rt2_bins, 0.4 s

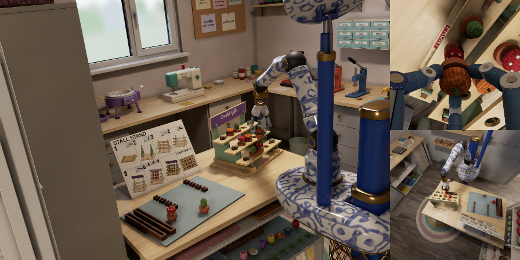R 531 -104 987, 7 2 -100, 94 32 7, 35, tips 0 -25 146, 22 13 146, -22 13 146. Base. Camera -786 1147 1661, 79 -51 -33, -57 -82 -10

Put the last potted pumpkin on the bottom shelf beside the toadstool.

0 140 84 89 130 127 114 220 128 131 127 125 127 127 131 126 126 128 128 128
